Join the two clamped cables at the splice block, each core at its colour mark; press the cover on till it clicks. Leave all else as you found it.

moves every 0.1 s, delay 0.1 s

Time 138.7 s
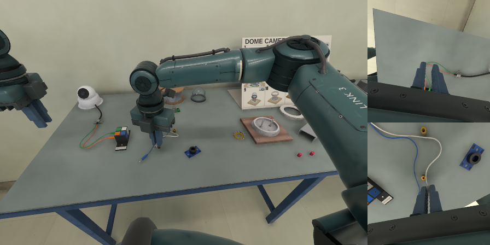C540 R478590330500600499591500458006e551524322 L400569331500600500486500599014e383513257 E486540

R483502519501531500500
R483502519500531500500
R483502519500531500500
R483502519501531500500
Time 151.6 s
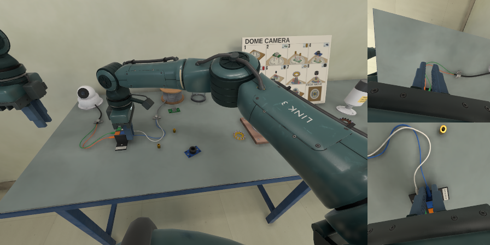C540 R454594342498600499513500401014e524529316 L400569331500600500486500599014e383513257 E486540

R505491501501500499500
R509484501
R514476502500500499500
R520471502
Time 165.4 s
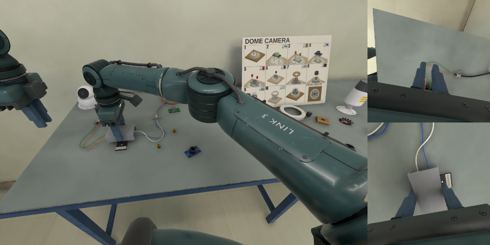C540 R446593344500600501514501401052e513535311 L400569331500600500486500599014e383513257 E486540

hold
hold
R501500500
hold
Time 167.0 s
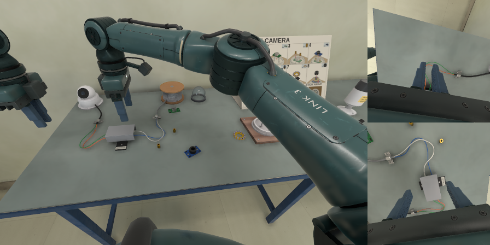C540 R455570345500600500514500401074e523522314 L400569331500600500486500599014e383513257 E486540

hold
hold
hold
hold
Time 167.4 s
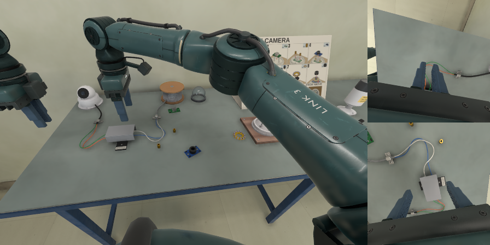C540 R456570345500600500513500401074e523522314 L400569331500600500486500599014e383513257 E486540

hold
hold
hold
hold
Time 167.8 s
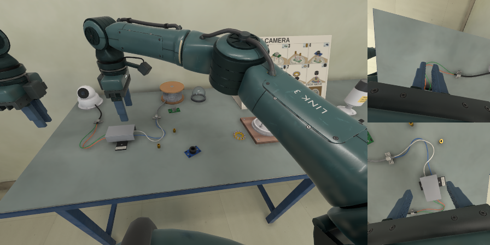C540 R456570345500600500513500401074e523522314 L400569331500600500486500599014e383513257 E486540

done
